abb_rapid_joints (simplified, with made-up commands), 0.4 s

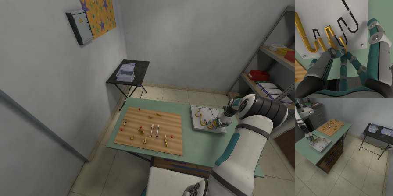R joints 27 52 80 0 48 128, 621 -289 920, 0 0 -100, -91 -41 0, 1, tips 0 -7 146, 90 -29 145, 6 7 146, -6 7 147, -89 -29 145. Torso joints 763. Base. Head 11 44. Camera 24 201 1714, 70 14 -70, 20 -98 0
MoveAbsJ [27.3,52.3,79.9,-0.1,47.7,128.3], v10, fine, tool0;
g_MoveTo 0.9;
Set_thumb [0.0,-7.4,146.0];
Set_index [89.9,-29.1,144.9];
Set_middle [5.6,7.1,146.3];
Set_ring [-5.9,6.7,146.7];
Set_little [-89.4,-29.5,144.6];
Set_torso [763.4];
Set_base [0.0,0.0,0.0];
Set_head [11.4,44.2];

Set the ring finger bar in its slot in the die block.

MoveAbsJ [27.7,52.6,79.3,-0.1,48.0,129.3], v20, fine, tool0;
g_MoveTo 6.3;
Set_thumb [0.0,11.5,133.0];
Set_index [88.9,-29.1,144.9];
Set_middle [-6.4,-9.9,132.3];
Set_ring [6.0,-9.2,133.8];
Set_little [-89.5,-29.6,144.6];
